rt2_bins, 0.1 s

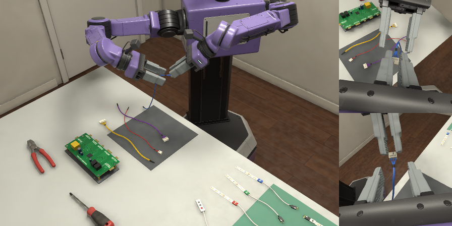R 471 -323 214, 15 86 -48, 98 -17 0, 45. L 478 -278 234, -14 -76 -63, -98 18 0, 14. Camera 1472 -414 931, -75 8 -66, 15 99 -4

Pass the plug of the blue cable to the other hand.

0 128 128 128 128 128 128 133 128 128 128 128 128 128 255
